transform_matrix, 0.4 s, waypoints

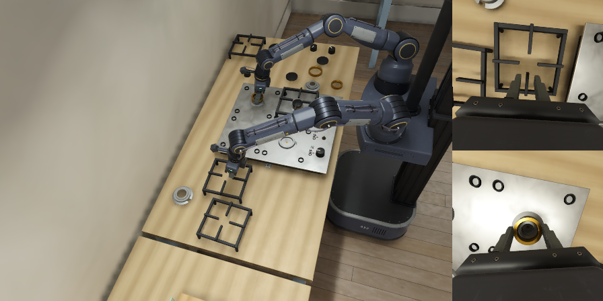R 648 82 903, 20 6 -98, 29 -96 0, 57. L 607 537 921, 21 1 -98, 3 -100 0, 26. Base. Camera 201 1274 2180, 30 -53 -80, -93 -35 -12
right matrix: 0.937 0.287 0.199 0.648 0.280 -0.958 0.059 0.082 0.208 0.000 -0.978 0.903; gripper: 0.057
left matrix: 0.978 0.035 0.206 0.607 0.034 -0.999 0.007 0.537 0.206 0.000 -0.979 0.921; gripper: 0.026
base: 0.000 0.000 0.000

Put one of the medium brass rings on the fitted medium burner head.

right matrix: 0.937 0.286 0.200 0.649 0.279 -0.958 0.060 0.082 0.208 0.000 -0.978 0.897; gripper: 0.074
